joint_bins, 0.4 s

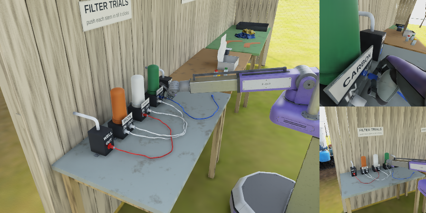R joints -25 81 261 -47 -65 124, 855 238 31, 50 15 -85, 28 -96 0, 0, tips 14 36 102, 19 60 103, 7 32 69, -8 29 63, -17 31 56. Torso joints 674. Base. Camera -83 1493 837, 54 -69 -48, -79 -61 -1

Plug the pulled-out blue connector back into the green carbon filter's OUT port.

128 128 133 127 126 130 0 128 128 128 128 128 128 128 128 128 128 128 128 128 128 128 128 128 128 128
